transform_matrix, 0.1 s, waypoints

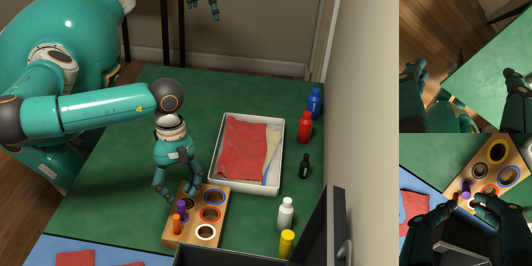R 484 -463 112, 12 -13 -99, 71 71 -1, 30, tips 0 -24 145, 12 23 146, -12 23 147. L 381 307 203, 8 0 -100, 71 -71 6, 126, tips 0 75 145, 12 -74 146, -12 -74 146. Base. Camera 677 -1164 847, -16 77 -62, 98 21 0
right matrix: -0.696 0.708 0.118 0.484 0.697 0.706 -0.126 -0.463 -0.172 -0.006 -0.985 0.112; gripper: 0.030; thumb: 0.000 -0.024 0.145; index: 0.012 0.023 0.146; middle: -0.012 0.023 0.147
left matrix: 0.704 0.705 0.084 0.381 0.708 -0.707 -0.002 0.307 0.058 0.060 -0.996 0.203; gripper: 0.126; thumb: 0.000 0.075 0.145; index: 0.012 -0.074 0.146; middle: -0.012 -0.074 0.146
base: 0.000 0.000 0.000

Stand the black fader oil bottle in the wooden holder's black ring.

right matrix: -0.696 0.708 0.117 0.496 0.697 0.706 -0.126 -0.453 -0.172 -0.006 -0.985 0.115; gripper: 0.035; thumb: 0.000 -0.027 0.145; index: 0.012 0.026 0.146; middle: -0.012 0.026 0.147
left matrix: 0.701 0.709 0.084 0.381 0.711 -0.703 0.002 0.307 0.060 0.058 -0.996 0.203; thumb: 0.000 0.076 0.145
